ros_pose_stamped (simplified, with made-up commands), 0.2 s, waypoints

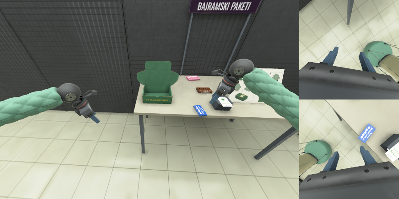R 639 -428 233, 17 20 -97, 77 -64 0, 65. L 614 282 152, 15 -22 -96, -83 -56 0, 65. Base. Camera 142 -6 644, 78 -6 -62, -7 -100 0
right_pose: {position: {x: 0.6395, y: -0.4278, z: 0.2329}, orientation: {x: -0.897, y: -0.423, z: -0.119, w: 0.054}}
right_gripper: {position: 0.0651}
left_pose: {position: {x: 0.6139, y: 0.2825, z: 0.1519}, orientation: {x: 0.874, y: -0.467, z: 0.118, w: 0.062}}
left_gripper: {position: 0.0651}
base: {forward: 0.0000, left: 0.0000, turn_left: 0.000}

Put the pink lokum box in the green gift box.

right_pose: {position: {x: 0.6419, y: -0.4280, z: 0.2310}, orientation: {x: -0.897, y: -0.423, z: -0.118, w: 0.055}}
left_pose: {position: {x: 0.6162, y: 0.2821, z: 0.1502}, orientation: {x: 0.874, y: -0.467, z: 0.117, w: 0.062}}
base: {forward: 0.0133, left: -0.0013, turn_left: -0.005}
